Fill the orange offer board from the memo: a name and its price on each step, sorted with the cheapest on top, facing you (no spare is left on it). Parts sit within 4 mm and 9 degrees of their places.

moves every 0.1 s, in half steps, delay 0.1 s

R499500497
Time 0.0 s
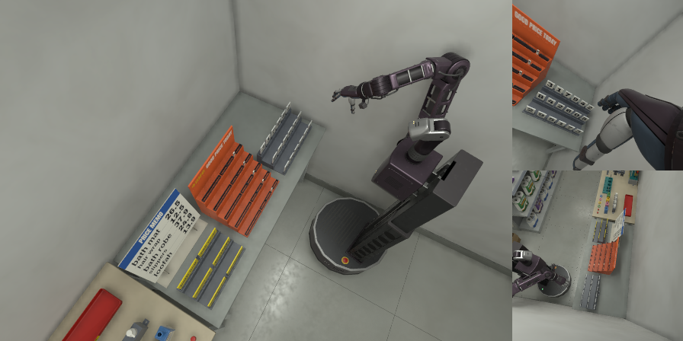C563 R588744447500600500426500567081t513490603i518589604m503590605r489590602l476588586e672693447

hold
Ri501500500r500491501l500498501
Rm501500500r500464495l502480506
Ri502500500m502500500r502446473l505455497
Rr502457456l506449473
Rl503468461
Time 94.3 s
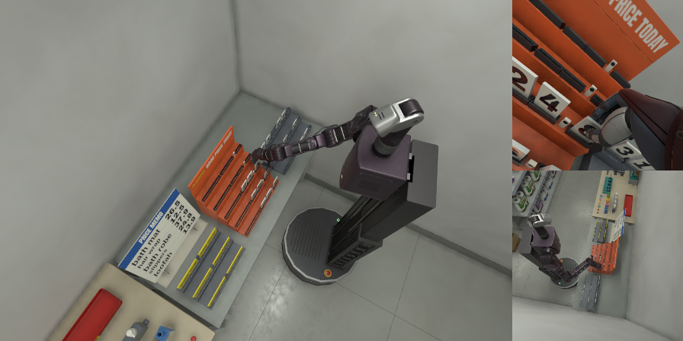C563 R496826423493600502414493551009t512525605i521546606m505547605r491535547l482535543e584784432

R517424512t500497500i499510500r500499504l500499503
R542452531e536486544
R570488551r500500502l501500501e568484556
R584512564502500501500
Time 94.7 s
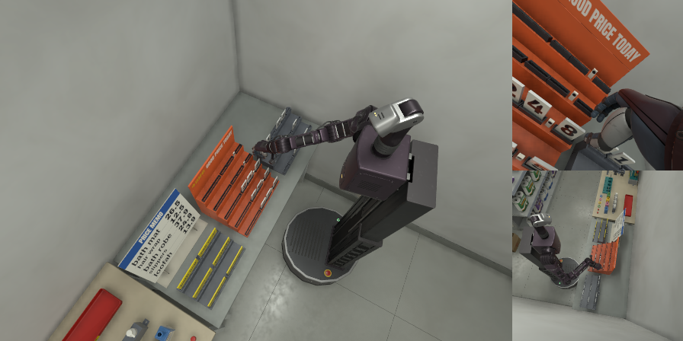C563 R502814427493600502414493551026t512520605i520558606m506559605r492534551l482533546e587782438

R586520564501498503500l500500501
R584524564503498503500r500500502l500500501
R583524561l500500501
R582524563504500501500r500500502l500500501
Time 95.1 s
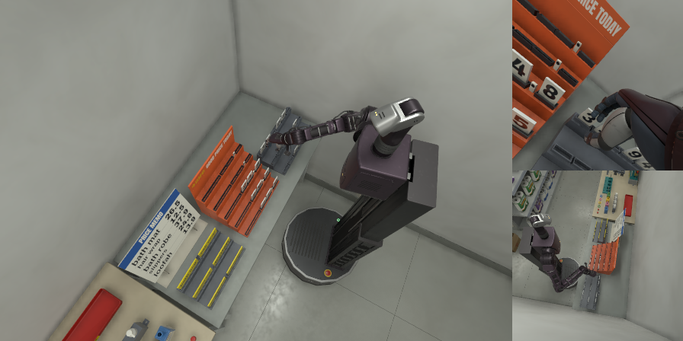C563 R520819441491600504414491550026t512520605i520559606m506559605r492534554l482533548e606777449

R582524563l500500501
R584526564501498503500l500500501e578438538
R582526563501498503500e571436534
R582528563504498501500l501500501e564440523
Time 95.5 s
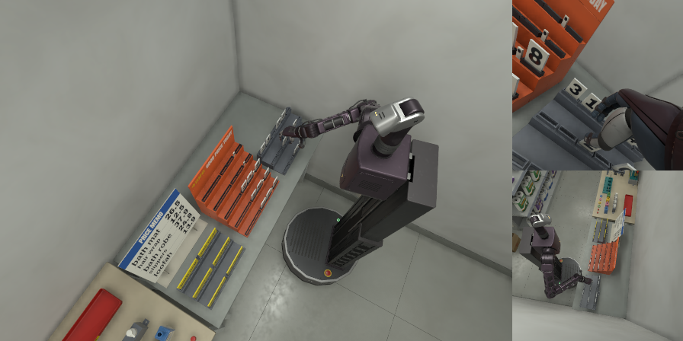C563 R537824454489599504414489549026t512520605i520559606m506559605r492534555l482533549e623766457

R582530563504500501500e559448513
R581536561504500501500
R576544557
R557560544502498501500
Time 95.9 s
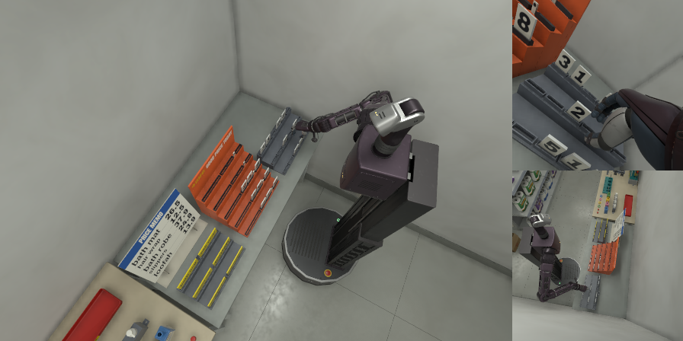C563 R556832469488599506414487548026t512520605i520559606m506559605r492534555l482533550e638755459

R535572527
R515566511
R502548501
R499526497
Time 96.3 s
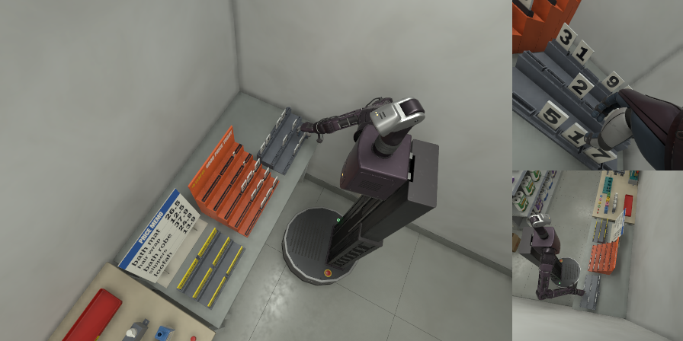C563 R561844473488599506413486548026t512520605i520559606m506559605r492534555l482533550e638762453

R499510497
hold
hold
R496514499500502500500t500506500i500494500m500495500
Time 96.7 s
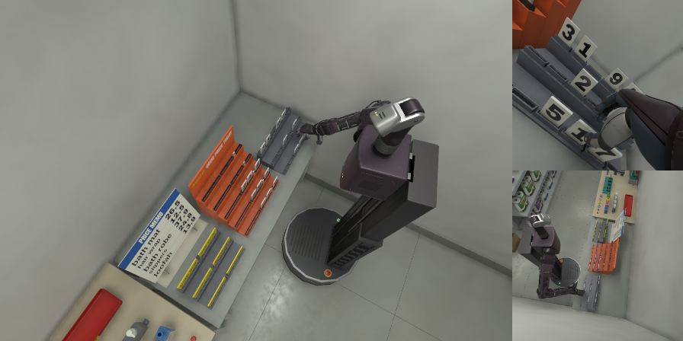C563 R561846473488599507413486548026t512520605i520559606m506559605r492534555l482533550e637763452

R494530500
R496540501t500506500i500494500m500495500
R497540501t500505500i500494500m500495500
R498526499t500505500i500494500m500495500
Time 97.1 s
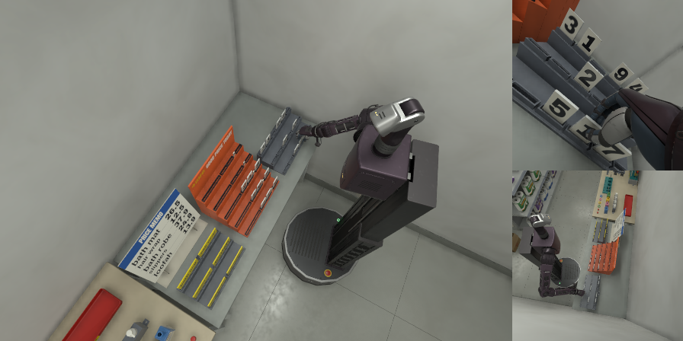C563 R560852473488599507414486549014t513526605i520552606m505554605r492534555l482533550e635767449

Rt500505500i500493500m500495500
Rt500505500i500493500m500494500
Rt500505500i500494500m500494500
Rt500501500i500498499m500494500
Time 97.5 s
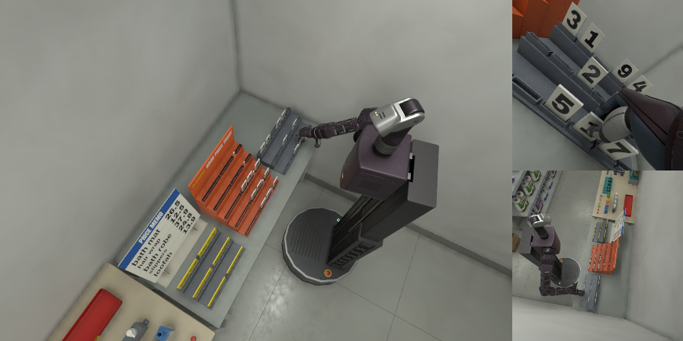C563 R560854473488599507414486548003t513531605i520546607m506547606r492534555l482533550e634769447

Rt500505498i499495498m500499499
R499502497t501511496i499495498m499499498r500500499l500500499
Rt501515495m499499498r500500497l500500498
Rt501513496m500497499
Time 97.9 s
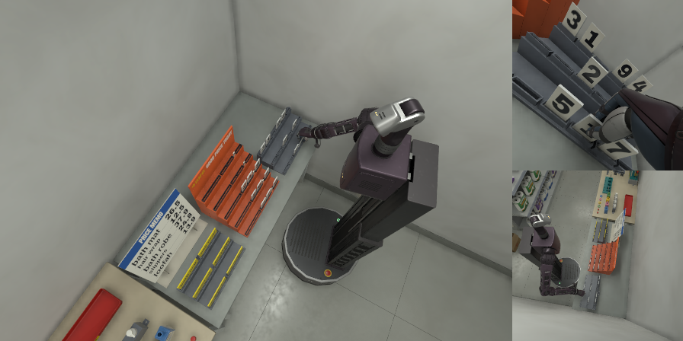C563 R560854473488599507414486549001t512530605i520543606m505545605r492534555l482533549e634769447

R498498499l501500498
R498478499m500498499r500500498l501500498
R498452499
R498420499
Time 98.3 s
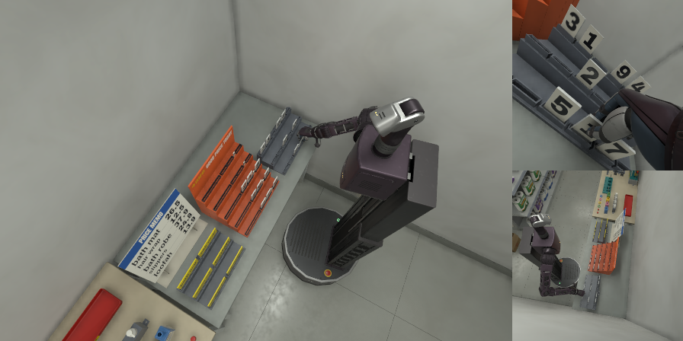C563 R560850473488599507414486549001t512530605i520542605m505545605r492534552l483533546e636766450

R498396499t502513496m500497498r500500498l500500498e527420558
R490386492e517412563
R478388482e504418556
R457402465t504512496i499498499m499496498r500501498l500501499e485446544
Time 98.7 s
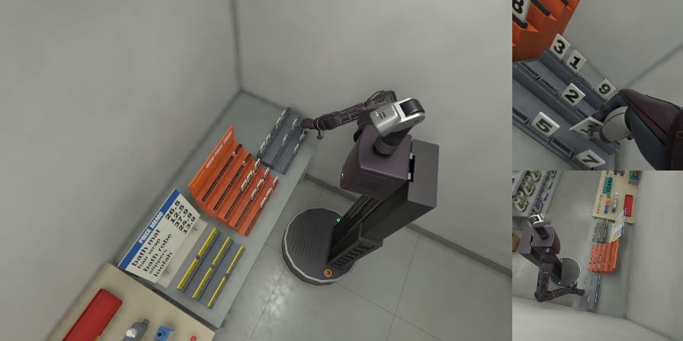C563 R559831473488599507414486549001t511530605i520542605m506546605r492534550l482533545e639754459

R437422448
R420448436
R410468428
R408478427i500498499r500501499l500501499
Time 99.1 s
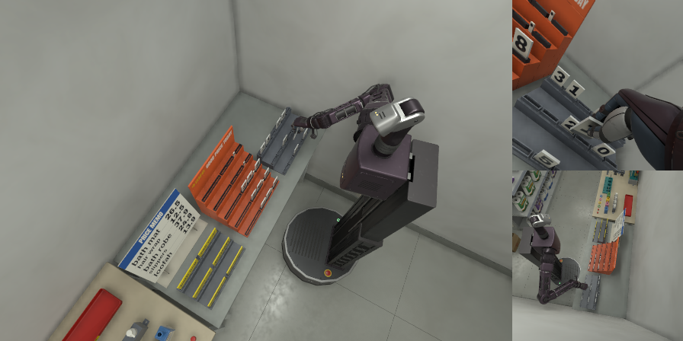C563 R546817462488599507414486549001t512530605i520542605m505545605r492534548l482534544e634750464

R406480427
R407480425
R409480425
R407478425
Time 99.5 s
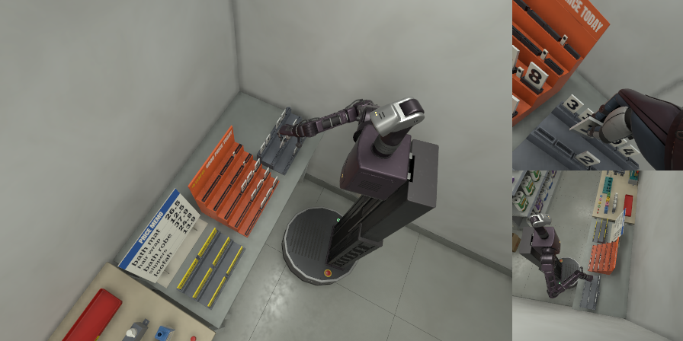C563 R527813447488599507414486549001t512530605i520542605m505545605r492535548l482535543e619767457

R407478425e398548451
R407478425e395538448
R410478428e402536434
R417480432e422552379
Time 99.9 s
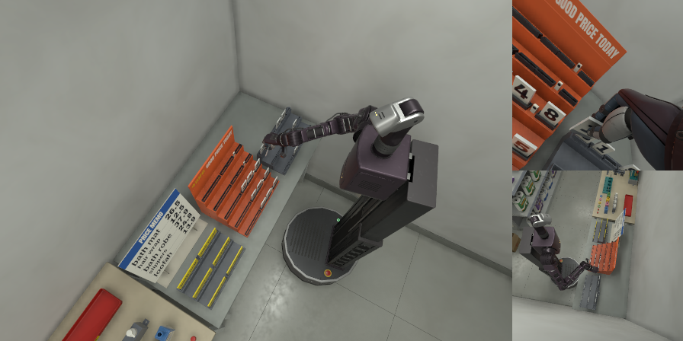C563 R508808432488599507414486548001t512530605i520542605m505545605r492535548l482535543e598778447

R426482437e437550353
R430484437e435530365
R422482432e424504399
R413482431t504513496i499499500m500495498r499501499e415484425
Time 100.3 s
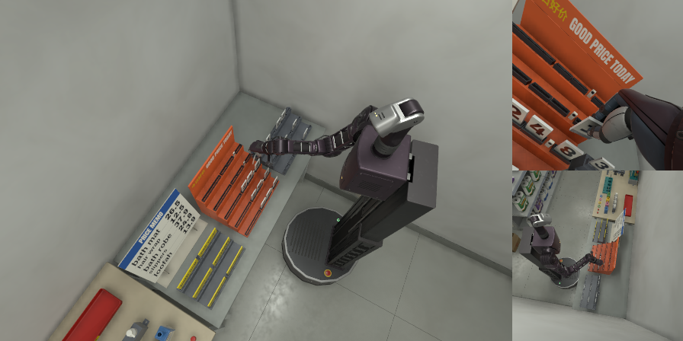C563 R492804418488599506414487548001t512530605i520542605m505545605r492535548l482535543e582787421

R408480427e410468449
R414488429e413460475
R423508434i499495498e423456498
R444528452e444462509
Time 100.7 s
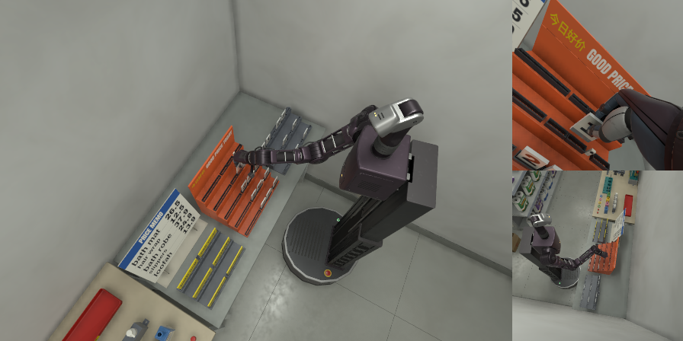C563 R474802404488599507414486548001t513531605i520545606m505545605r491536547l482535543e564781410

R472540476e473480512
R495538496e497496509
R504522501
hold
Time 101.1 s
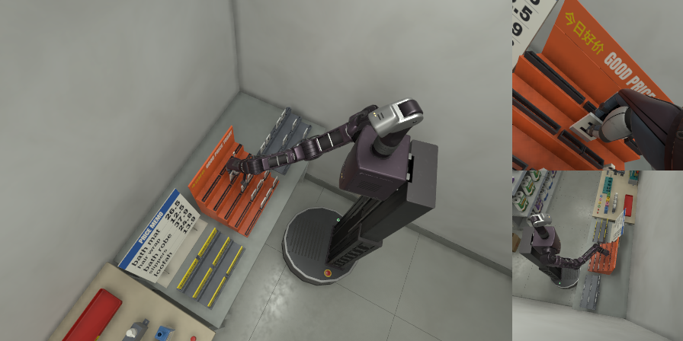C563 R468809400488599507414486548001t513531605i521544606m505545605r491536547l482535543e556776411

hold
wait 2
R503500499
hold
R504500499
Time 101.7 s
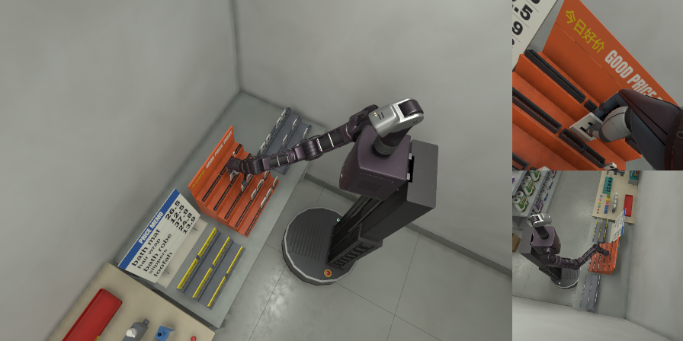C563 R468809400488599507414486548001t513531605i521544606m505545605r491536547l482535543e557776411

hold
hold
hold
R501500498499502497500
R499500497495504490500e482486509
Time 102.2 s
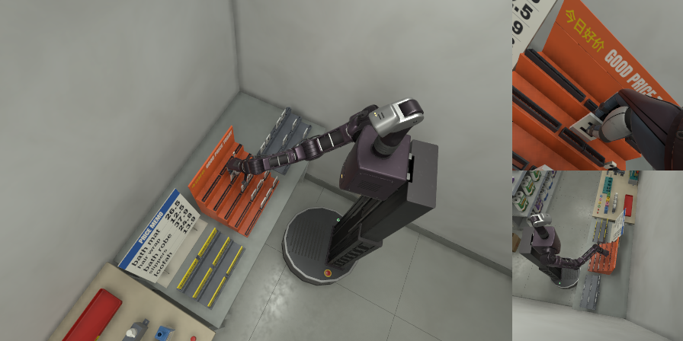C563 R469809400488599507414486549001t513531605i521544606m505545605r491536547l482535543e557776411

R499502497494504487500
R501506498
R501510498
R501510498
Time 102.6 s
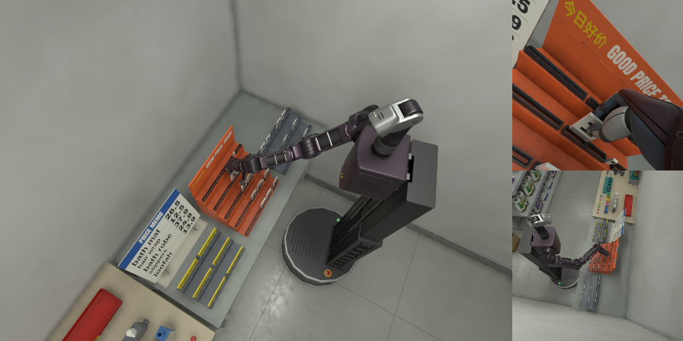C563 R468810400494600504414493551001t513531605i521544606m505545605r491536547l482535543e554774412

R503510499
R503512499
R501512498t501512496
R501510498
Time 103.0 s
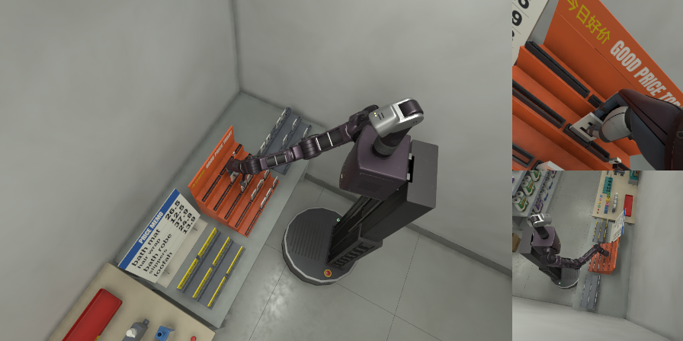C563 R468813400494600504414493551001t513531605i521544606m505545605r491536547l482535543e555775412

R501510498
R501512498
R501512496
hold
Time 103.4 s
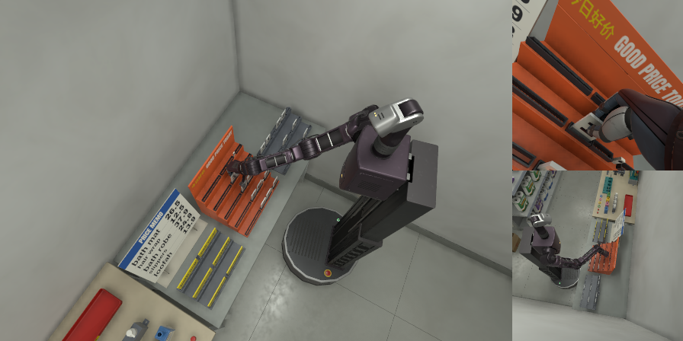C563 R468815400494600504414493551001t513532605i521544606m505545605r491536547l482535543e555775411

R503502499
hold
hold
R501500498
Rt501508498i499496499m500497499e496496505
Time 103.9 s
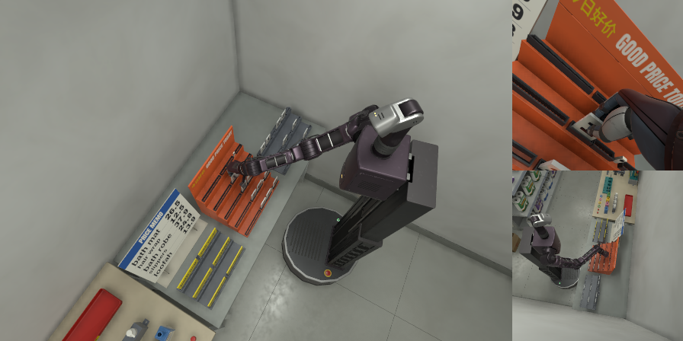C563 R469816400494600504414493551001t513532605i521544606m505545605r491536547l482535543e555775411

R501498498t500502500i500499500m500499500
Rt500498500i500501500m500502500
R501498498t500497500i500504500m500504500
R501492498t500494499i500507499m500507499r500500501l500500501
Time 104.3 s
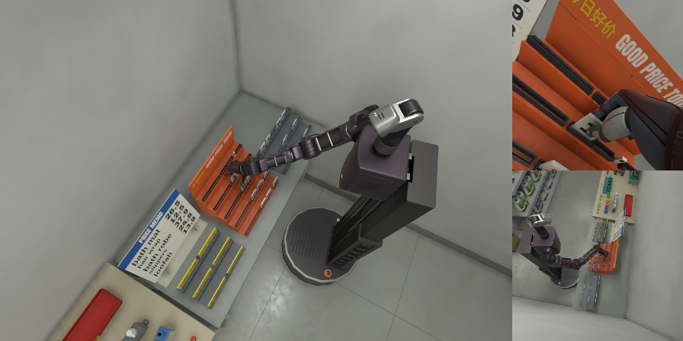C563 R468816399494600504414493551004t513529605i521545606m505546605r491536547l482535543e555775412

R501472498t500488499i500517499m500511500r500499504l500498502
R504456506t500491499i500514498r500499503l501498503
R518456523t500495500i499509500r500499505l501498505
R535470545i499502500r500500503
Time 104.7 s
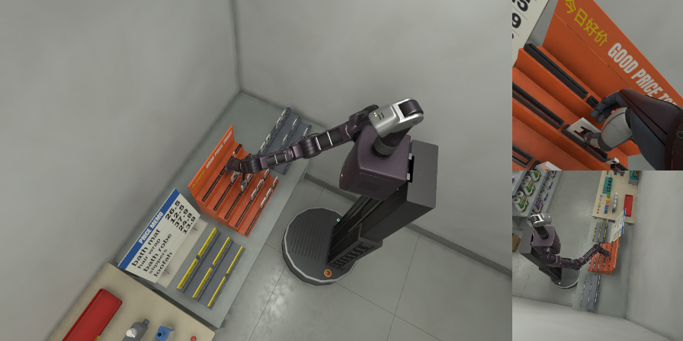C563 R469810400494600504414493551026t513519604i521559605m506557605r491535550l482533545e555774413

R551496568501500503500t500501500i499499500m500501500r500501503
R561514583503498503500r500500502
R566524587503498503500i500499500l500500501
R567526590503498503500l500500501
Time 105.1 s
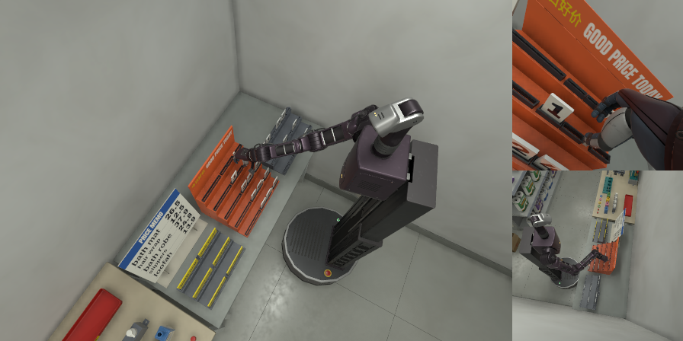C563 R481810417492600505414491550026t513520604i520559605m506558605r491535554l482533549e568779427

R566528587503498505500r500499501l500500501e580506569
R564528587e580498569
R564528587501500503500
R564528587501500503500
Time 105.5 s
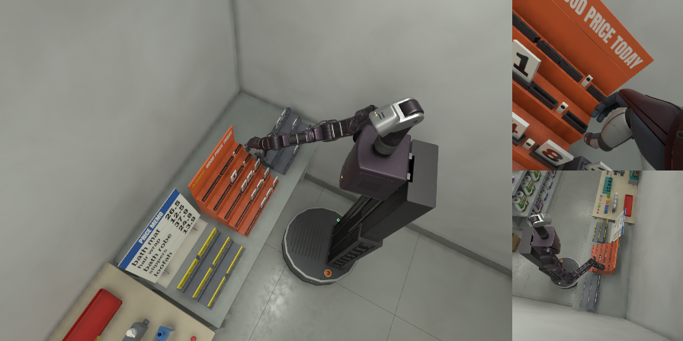C563 R493815434490599506414488549026t513520604i520558605m506559605r491534555l482533550e581780437

R561528582501498503500
R554532573
R532538542502500501500
R512538515
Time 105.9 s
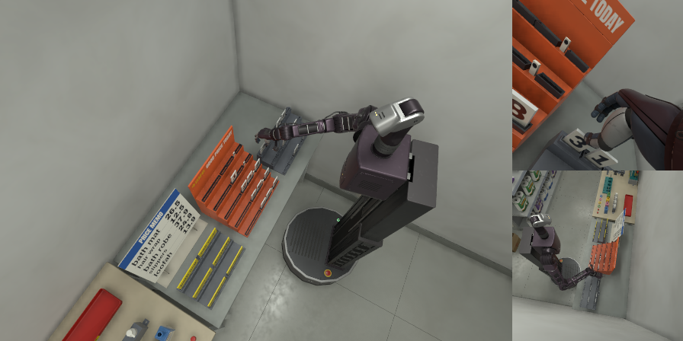C563 R504822450488599506413487548026t513520604i520558605m506559605r491534555l482533550e596777448

R501522498
hold
hold
hold
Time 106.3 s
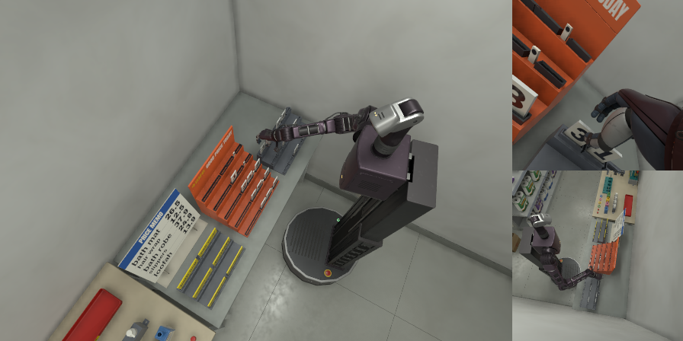C563 R505826451488599507413486548026t513520604i520558605m506559605r491534555l482533550e597778447

hold
hold
R496498499
hold
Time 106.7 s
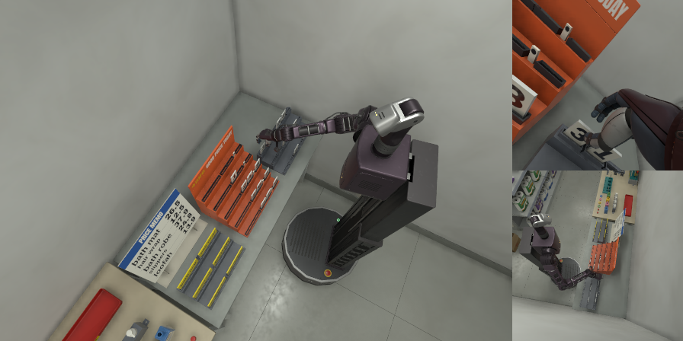C563 R505826451488599507413486548026t513520604i520558605m506559605r491534555l482533550e597778447

hold
R499500497
hold
hold
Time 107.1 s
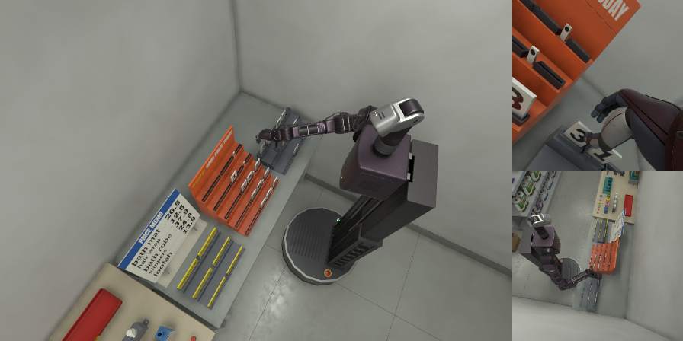C563 R504826451488599507413486548026t513520604i520558605m506559605r491534555l482533550e597778447

hold
hold
hold
hold
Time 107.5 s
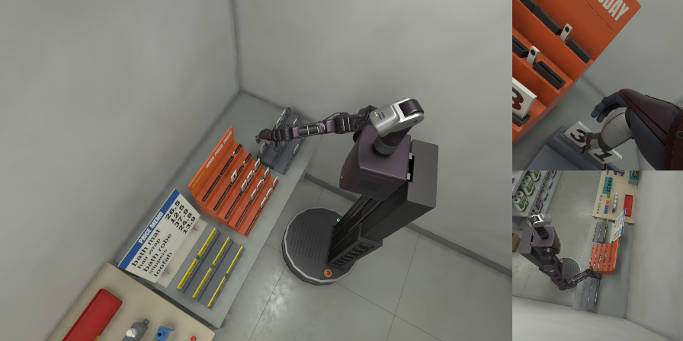C563 R504826451488599507413486548026t513520604i520558605m506559605r491534555l482533550e597778447

hold
R503516499t500505500i500495500m500495500
R503532499
R503542499t500505500i500495500m500495500
